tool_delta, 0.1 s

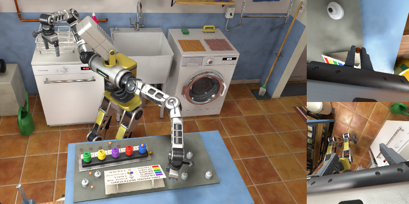R -574 898 1489, 0 100 0, -75 0 66, 110. L 201 1233 809, 0 100 0, -16 0 -99, 15. Base. Camera 1316, 5 65 76, 100 -8 0

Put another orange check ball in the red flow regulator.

L493496452500500501495 B500500500
